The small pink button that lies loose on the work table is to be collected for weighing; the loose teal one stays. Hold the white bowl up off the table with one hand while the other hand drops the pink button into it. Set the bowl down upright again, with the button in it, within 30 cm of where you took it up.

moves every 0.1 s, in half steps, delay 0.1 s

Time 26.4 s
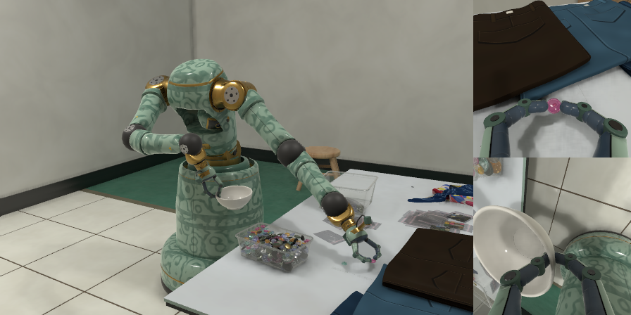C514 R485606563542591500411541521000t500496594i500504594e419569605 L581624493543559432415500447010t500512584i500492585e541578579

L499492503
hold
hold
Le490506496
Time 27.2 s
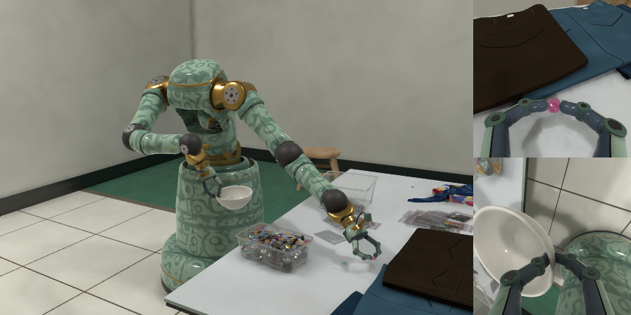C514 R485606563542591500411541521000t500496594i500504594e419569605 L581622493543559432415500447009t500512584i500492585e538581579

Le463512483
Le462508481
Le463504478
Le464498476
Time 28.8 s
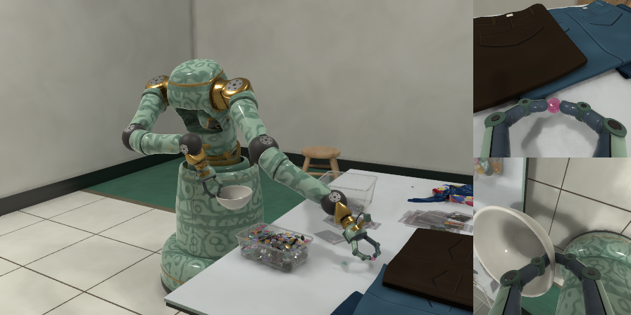C514 R485606563542591500411541521000t500496594i500504594e419569605 L581623493543559432415500447009t500512584i500492585e520569560

L491470532512500508500
L482456552515498511500
L473446571518496512500
L462442582518498512500
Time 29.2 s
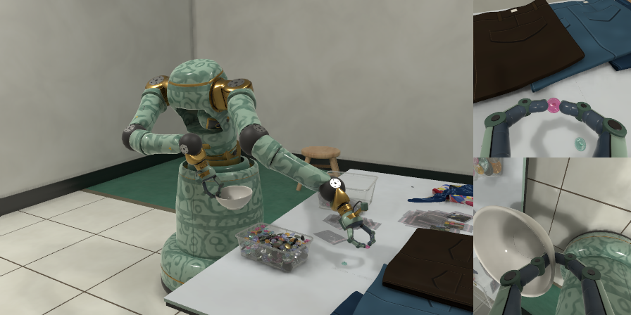C514 R485606563542591500411541521000t500496594i500504594e419569605 L577615503540568438416500446009t500512584i500492585e508559554

L457444585518498512500
L451448582518498512500
L448454579518496512500t500496498i500505497
L443458577518496512500i500506497e446450500
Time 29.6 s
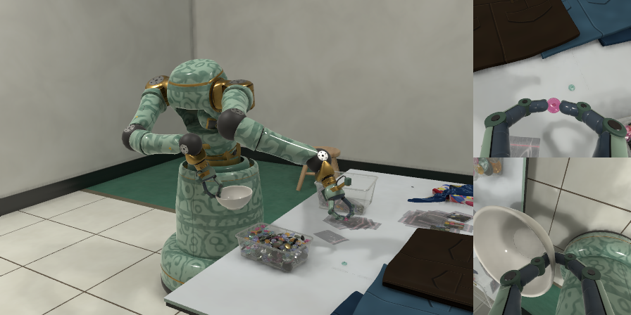C514 R485606563542591500411541521000t500496594i500504594e419569605 L568605518534578447417499445009t500512584i500492585e498550552

L438460577518498512500i500507496e446448505
Ri500465464 L433464575518498512500t500495497e444452510
L430468572518498512500e441458515
L426472569518498512500e439460520
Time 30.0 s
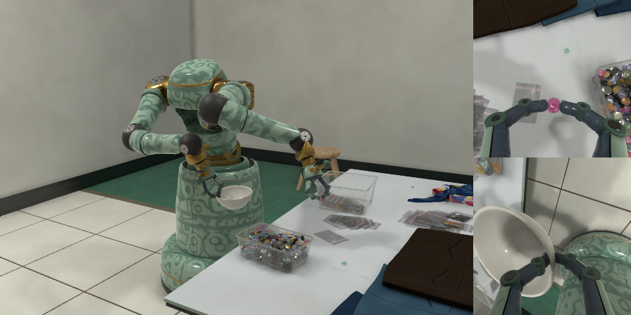C514 R485606563542591500411541521000t500496594i500504595e419569605 L553597536527588460418499443009t500511585i500492585e482537554

L421476567518498512500t500496498i500506497e440460527
L417482562518498512500t500497498i500505497
L413486557518498512500e434460540
L410492550518498512500e433456547
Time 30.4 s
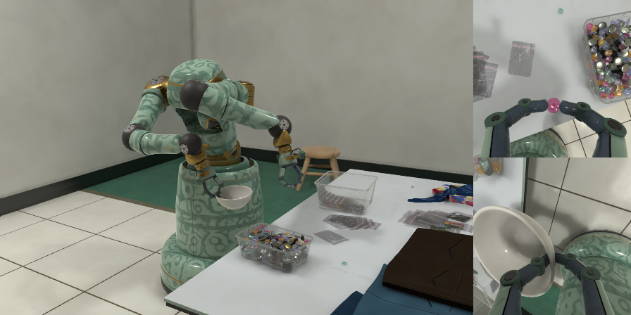C514 R485606563542591500411541521000t500496594i500504595e419569604 L537594548520593470419499442009t500511585i500492585e472531558

L406496545518498512500e436460554
L404504539518498512500
L403510533517498510500e445468561
L413514525517498510500e472450548
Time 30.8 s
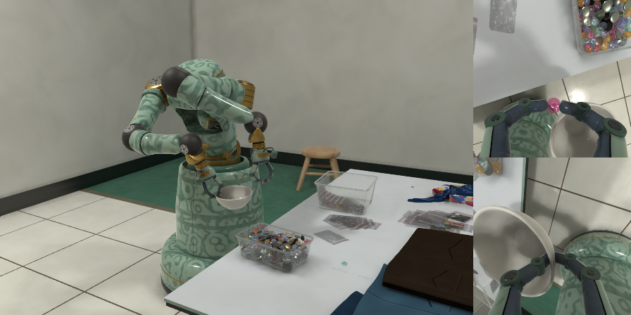C514 R485606563542591500412541521000t500496594i500504595e419569604 L517594557512598483420500441009t500512584i500492585e459523569

L426516519518498512500e500446526
L442516511518498512500e516454508
L456510509516498513500e519468499
L473508507513498510500
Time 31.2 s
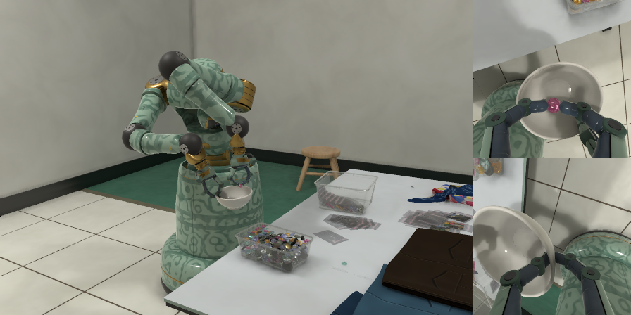C514 R485606564542591500411541521000t500496594i500504595e419569605 L502598560504600496420501439009t500512584i500492585e456512576

L487502505
hold
hold
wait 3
L500500500
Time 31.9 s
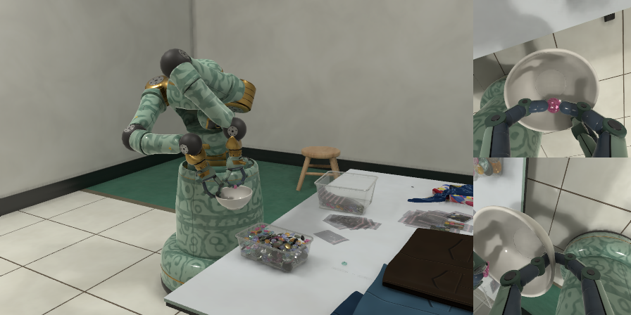C514 R485606563542591500411541521000t500496594i500504595e419569605 L499599561501600500421501439009t500512584i500492585e458510576

L500502500
hold
L501498502
hold
L501502502
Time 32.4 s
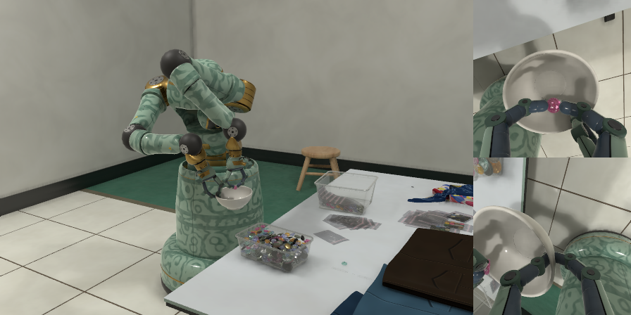C514 R485606563542591500411541521000t500496594i500504595e419569605 L499599560501600500421501439009t500512584i500492585e458511576

L501514502
L499526503
L499526503
L501520502t500498499i500503498
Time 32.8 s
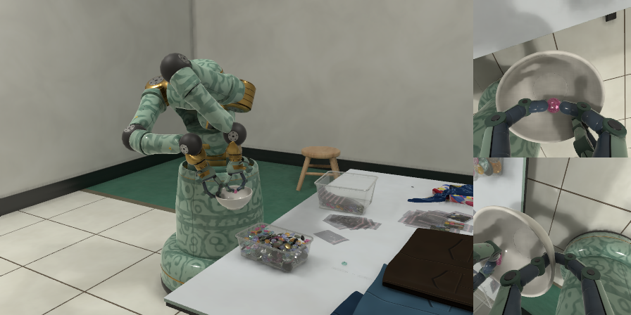C514 R485606563542591500411541521000t500496594i500504595e419569605 L499604560501600500421501439009t500512584i500492585e458515573

L501510502t500499500i500501500
Lt500501500i500499500
Lt500504500i500496500
Lt500506500i500493500
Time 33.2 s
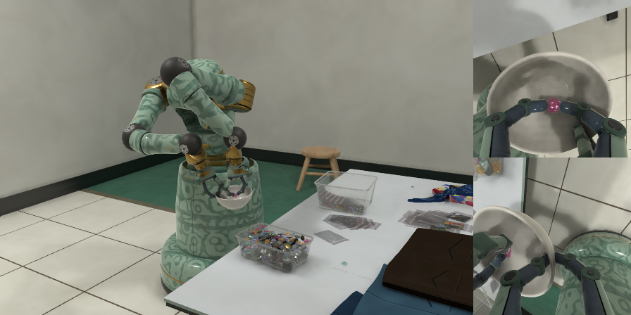C514 R485606563542591500411541521000t500496594i500504595e419569604 L499605560501600500421501439011t500513585i500491585e458516573

Lt500504500i500493500
hold
hold
hold
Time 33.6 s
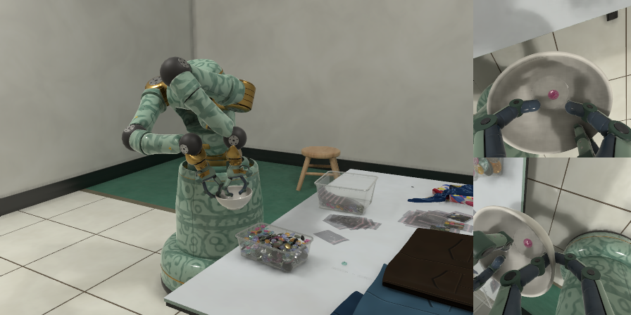C514 R485606563542591500411541521000t500496594i500504595e419569605 L499605560501600500421501439022t500517585i500484585e458516573

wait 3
L501490502499502503500
L501480502500506504500
L503468503499518507500
L507462501498528512500
